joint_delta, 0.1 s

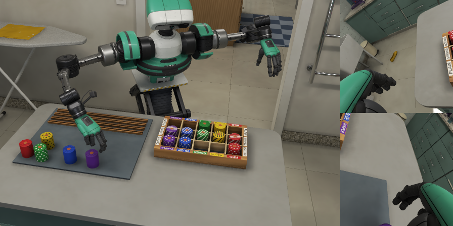R joints 64 84 -48 85 106 -63 -34, 530 -472 116, 0 1 -100, 87 50 0, 70, tips 15 4 124, 24 89 126, 6 89 125, -10 40 66, -22 39 59. L joints 110 90 -64 119 89 -88 29, 442 363 293, 0 0 -100, -100 0 0, 96, tips 15 12 123, 21 -106 124, 4 -106 125, -13 -107 122, -28 -104 102. Torso joints 190. Base. Camera 1731 -615 1057, -78 30 -55, 35 94 2

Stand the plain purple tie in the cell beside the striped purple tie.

R480506496474522513458501t500500500i500500500m500500500r500500500l500500500 B500500500
